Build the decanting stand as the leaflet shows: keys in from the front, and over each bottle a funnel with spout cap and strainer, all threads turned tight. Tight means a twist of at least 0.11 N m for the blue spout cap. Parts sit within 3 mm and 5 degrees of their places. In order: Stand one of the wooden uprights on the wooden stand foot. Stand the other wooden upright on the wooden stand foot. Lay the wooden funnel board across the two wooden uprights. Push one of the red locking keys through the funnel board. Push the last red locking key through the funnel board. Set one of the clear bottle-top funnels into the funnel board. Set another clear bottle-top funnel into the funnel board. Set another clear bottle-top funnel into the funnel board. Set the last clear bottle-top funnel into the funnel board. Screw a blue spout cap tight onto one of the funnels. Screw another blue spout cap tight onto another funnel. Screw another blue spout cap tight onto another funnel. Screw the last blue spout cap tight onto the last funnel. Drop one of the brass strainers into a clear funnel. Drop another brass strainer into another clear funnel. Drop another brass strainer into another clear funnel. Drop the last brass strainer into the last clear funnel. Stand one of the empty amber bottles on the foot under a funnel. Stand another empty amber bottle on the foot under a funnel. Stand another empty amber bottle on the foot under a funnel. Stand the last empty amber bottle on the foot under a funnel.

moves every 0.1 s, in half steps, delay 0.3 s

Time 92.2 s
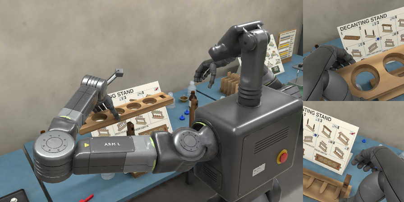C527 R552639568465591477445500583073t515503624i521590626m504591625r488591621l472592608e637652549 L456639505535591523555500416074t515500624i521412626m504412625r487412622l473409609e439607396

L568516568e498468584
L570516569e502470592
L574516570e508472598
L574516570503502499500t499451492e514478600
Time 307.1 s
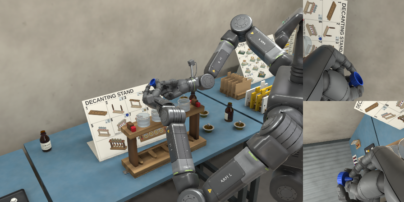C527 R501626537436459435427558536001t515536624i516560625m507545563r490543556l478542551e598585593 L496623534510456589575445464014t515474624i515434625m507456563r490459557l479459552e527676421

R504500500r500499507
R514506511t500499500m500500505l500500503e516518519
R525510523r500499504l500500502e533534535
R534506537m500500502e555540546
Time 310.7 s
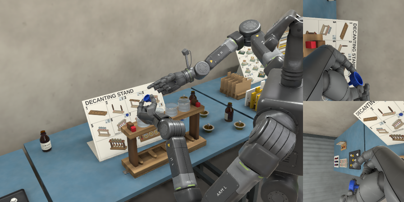C527 R499628542440489421428552547044t515507624i516587625m506544575r490540566l479539559e609593600 L490639526501468595583447481014t515474624i515434625m507455563r490457556l478458551e528686416

R501506502537490488500 L525578488481480512500e574532497
R500506500536490487500 L523574488483480511500e575528498
R498506501529490490500 L521576488483480511500e581528502
R497502499515494495500 L522578487484480513500e585524505
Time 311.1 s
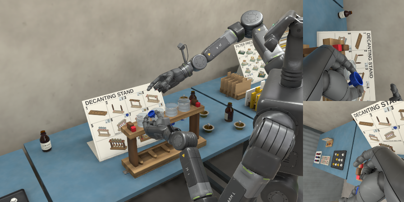C527 R499631543447516417429545554047t515504624i516589625m506544575r490540566l479539559e609582594 L494655523489480597589454501014t515474624i515434625m507455563r490457556l478458551e543695415

L521572489484480513500e570516501
L515544495488488508500
L505516497
hold
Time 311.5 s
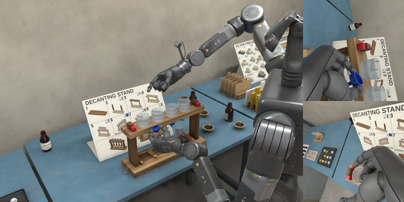C527 R499633543453532418428540557047t515504624i516589625m506544575r490540566l479539559e607574589 L498672521476491597591463519014t515474624i515434625m507455563r490457556l478458551e559700415

hold
hold
hold
L496498497
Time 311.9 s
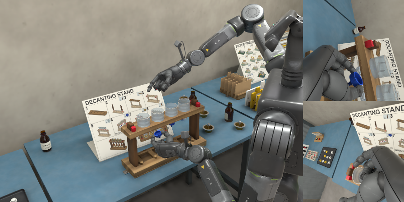C527 R499633544453532418428540557047t515504624i516589625m506544575r490540566l479539559e607574589 L499676520473494596591466523014t515474624i515434625m507455563r490457556l478458551e564701415

L495498498
hold
hold
hold
R501500497510496497500 L503506496498496501500
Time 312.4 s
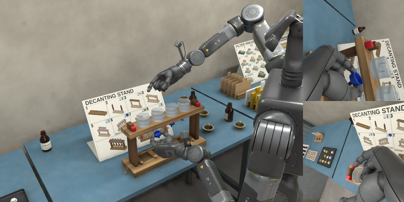C527 R499633543453532418428540557047t515504624i516589625m506544575r490540566l479539559e607574589 L499676520473494596591466523014t515474624i515434625m507455563r490457556l478458551e564701415

R500502500519494493500e495488489 L504514496496494502500
R498504501527492491500 L508522494495494503500
R497506504532492488500 L511530495494492505500
R498506501535490489500e488480479 L511538499494490505500
R499506498535490489500e486484480 L513540512494488505500
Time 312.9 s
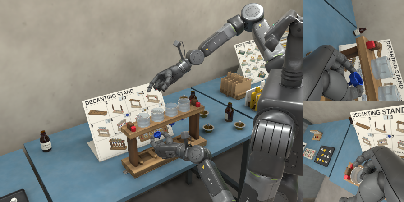C527 R499633543456538419427538557047t515504624i516589625m506544575r490540566l479539559e606573587 L499677520471495596591467526014t515474624i515434625m507455563r490457556l478458551e566701415

R499508498534490488500 L515536526493490504500
R497508499534490488500e482492487 L515524544
R495508498535490489500e481496489 L512512555498498501500e508500552
R496510497535490489500e479498488 L505506560e495500554
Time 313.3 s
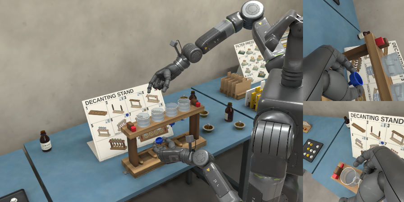C527 R500636544464559428426529560047t515504624i516589625m506544575r490540566l479539559e604569584 L501685520465498594590471533014t515474624i515434625m507455563r490457556l478458551e574703418

R496510497534490488500e478498487 L503504559e477498547
R496508497534490488500e476498487 L497498553e460496536
R497510495535490489500e473500487 L492496547e450494529
R497510495535488489500e473502487 L488496539e448492526
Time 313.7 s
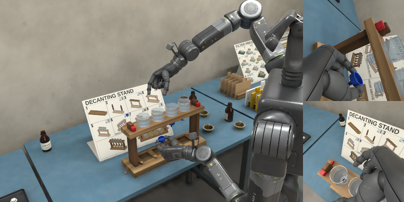C527 R499639545475578442424520561047t515504624i516589625m506544575r490540566l479539559e600568581 L503689531462500593589473536014t515474624i515434625m507455563r490457556l478458551e577703429

R498510496534490488500e472502485 L489496532e453492519
R498510496534490488500e470504484 L492496524e462492514
R497510495535490489500e470504484 L495496516e474494511
R497510495535490489500e468506485
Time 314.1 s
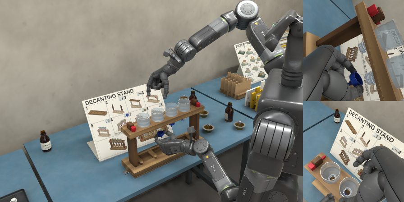C527 R499642546485591462420512559047t515504624i516589625m506544575r490540566l479539559e595568578 L502689541462500593589473536014t515474624i515434625m507455563r490457556l478458551e568702436

R500518496533490490500e466510486 L500498500
R500536496529490490500e464520491
R500550496521494492500e464532500
R501552497512498496500e470536508
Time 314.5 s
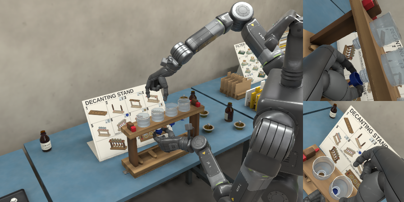C527 R499644546495599484417504556047t515504624i516589625m506544575r490540566l479539559e588569575 L501688545462500593589473536014t515474624i515434625m507455563r490457556l478458551e563700438

R501540497
R502520499
hold
hold
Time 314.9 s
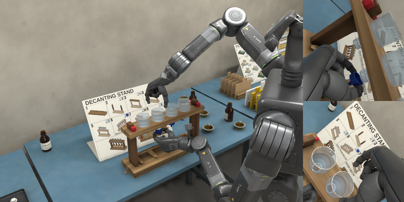C527 R499653546500600500415501552047t515504624i516589625m506544575r490540566l479539559e581574575 L501688545462500593589473536014t515474624i515434625m507455563r490457556l478458551e563700438

hold
R501498497
hold
hold
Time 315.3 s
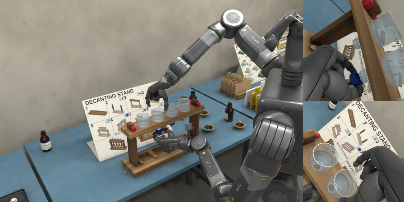C527 R499656547500600500415500552047t515504624i516589625m506544575r490540566l479539559e580576575 L501688545462500593589473536014t515474624i515434625m507455563r490457556l478458551e563700438

L504500498
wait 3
R501498497500464500500 L499498498
R501498497500430500500
R503498501500416500500
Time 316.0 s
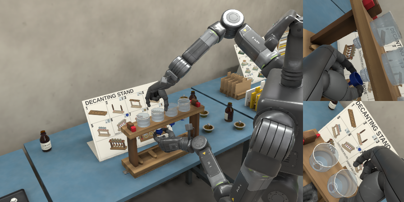C527 R499656547500600500415500552047t515504624i516589625m506544575r490540566l479539559e580576575 L501689545462500593589473536014t515474624i515434625m507455563r490457556l478458551e563700438

R503498501500418500500
R501516497500444500500
R500534496501474502500
R501532493e491510500
